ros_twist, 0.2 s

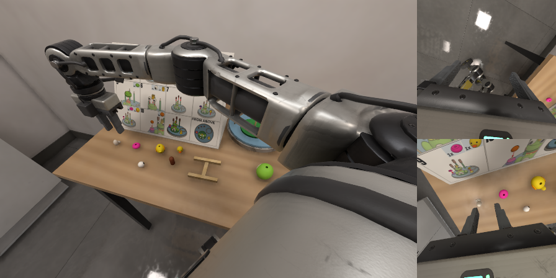R 572 -41 80, 0 0 -100, -84 -54 0, 36. L 380 310 133, 0 0 -100, 70 -71 0, 110. Base. Head -40 47. Camera 102 -51 404, 53 -44 -73, -64 -77 0

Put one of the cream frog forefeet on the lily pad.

right_twist: {linear: {x: 0.051, y: 0.078, z: -0.054}, angular: {x: 0.00, y: -0.02, z: -0.10}}
right_gripper: {position: 0.036}
left_twist: {linear: {x: 0.000, y: 0.000, z: 0.000}, angular: {x: 0.00, y: 0.00, z: 0.00}}
left_gripper: {position: 0.110}
cmd_vel: {linear: {x: 0.000, y: 0.000}, angular: {z: 0.00}}
head: {pan: 0.00, tilt: 0.00}
